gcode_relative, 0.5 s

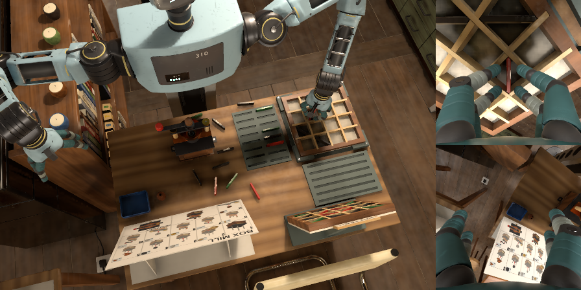R 285 -394 353, 0 0 -100, -50 87 0, 112, tips 19 -66 131, 19 66 131, -19 66 131, -19 -66 131. L 188 428 37, 2 2 -100, -72 -69 -2, 21, tips 19 19 130, 19 -18 131, -19 -18 131, -19 17 130. Base. Camera 686 -37 1232, -35 6 -93, 23 97 -2

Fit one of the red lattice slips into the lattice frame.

T2 G91 G1 X4.3 Y3.9 Z12.4 A-0.2 B0.3 C0.0 S20.3
T2 M100 (thumb) -0.2 -1.8 1.1
T2 M100 (ring) 0.0 -1.4 -0.1
